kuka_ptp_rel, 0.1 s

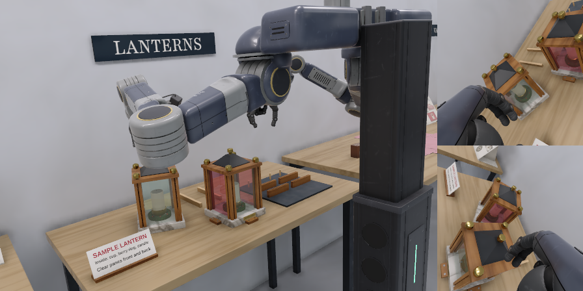R joints 53 63 -66 119 69 -85 8, 422 -123 351, 1 0 -100, 69 72 1, 50, tips 15 15 124, 24 79 125, 6 79 125, -10 40 66, -22 39 59. L joints 93 78 -81 109 93 -67 -19, 415 339 328, 0 0 -100, -85 52 0, 33, tips 15 -22 124, 23 -71 125, 6 -71 125, -10 -40 66, -21 -39 60. Torso joints 694. Base. Camera -504 792 591, 78 -59 -23, -62 -78 -8

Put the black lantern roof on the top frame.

R: PTP_REL {A1 0.48, A2 -0.11, A3 0.14, A4 0.28, A5 0.27, A6 -0.20, A7 -0.23}
R: GRIP(49.5)
L: GRIP(33.6)
